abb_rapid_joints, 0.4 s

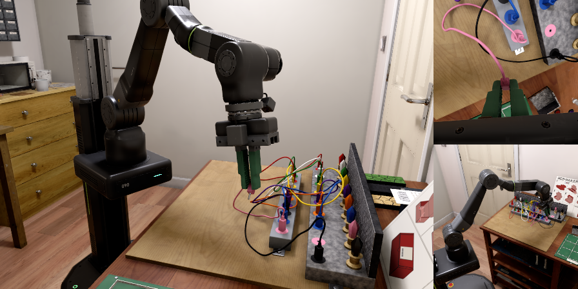R joints 2 49 53 -3 66 -104, 740 -99 149, 21 -6 -98, 95 23 19, 11. Torso joints 391. Camera 1119 -547 407, -69 66 -30, 69 73 0
MoveAbsJ [1.9,49.2,53.1,-3.2,65.5,-103.7], vmax, fine, tool0;
g_MoveTo 10.6;
Set_torso [390.7];

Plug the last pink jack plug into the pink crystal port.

MoveAbsJ [3.4,55.8,36.3,12.0,78.8,-99.1], vmax, fine, tool0;
g_MoveTo 0.0;
